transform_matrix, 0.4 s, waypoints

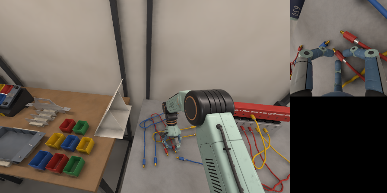R 399 95 868, -58 -21 -79, 74 27 -61, 26, tips 0 -21 133, 18 9 132, -19 9 133. Base. Camera 53 222 1565, 75 11 -66, 14 -99 0
matrix: -0.347 0.741 -0.575 0.399 0.938 0.273 -0.213 0.095 -0.001 -0.613 -0.790 0.868; gripper: 0.026; thumb: 0.000 -0.021 0.133; index: 0.018 0.009 0.132; middle: -0.019 0.009 0.133
base: 0.000 0.000 0.000

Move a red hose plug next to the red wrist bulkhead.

matrix: -0.348 0.735 -0.582 0.402 0.938 0.272 -0.217 0.096 -0.001 -0.621 -0.784 0.862; gripper: 0.014; thumb: 0.000 -0.014 0.131; index: 0.011 0.007 0.130; middle: -0.011 0.006 0.130
